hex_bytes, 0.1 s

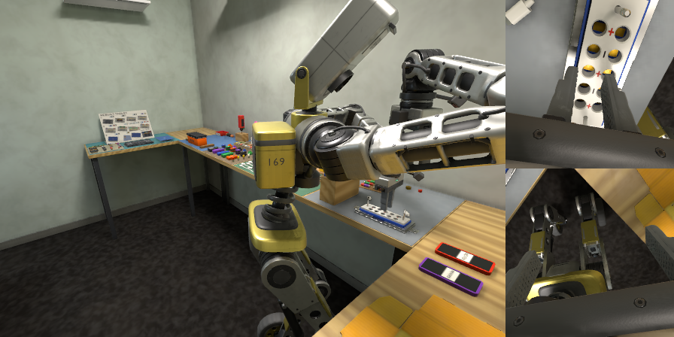R 368 188 579, 0 100 0, 6 0 -100, 110. L 474 447 811, 2 100 -2, -80 1 -60, 26. Base. Camera 498, -1 33 94, 100 4 0

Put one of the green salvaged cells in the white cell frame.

8008008008008008000007B86DD7E88148CD7E9D5F800800800
